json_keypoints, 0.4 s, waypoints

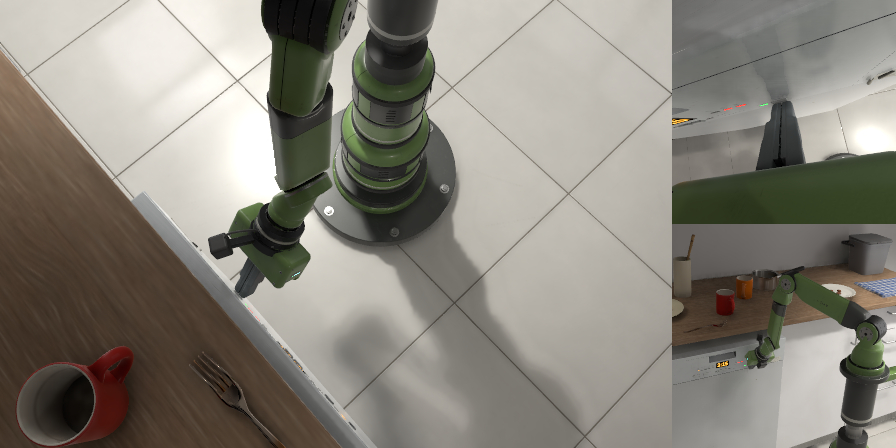R 494 177 719, 63 5 -78, 0 -100 -6, 0. Camera 481 394 1593, -18 -22 -96, -74 67 -2
{"arm": {"points": [418.3, 171.2, 812.2, 493.8, 186.8, 719.6, 493.7, 166.8, 718.4]}}

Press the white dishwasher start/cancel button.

{"arm": {"points": [369.2, 167.7, 856.0, 445.5, 206.3, 766.1, 445.1, 142.8, 761.1]}}
